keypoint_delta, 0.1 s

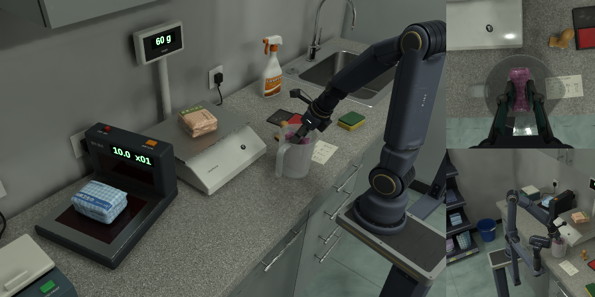R 234 676 968, -32 91 28, 66 0 75, 23. Camera 1716, 0 59 80, 100 0 0

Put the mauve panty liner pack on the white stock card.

R500498500503500503497500497
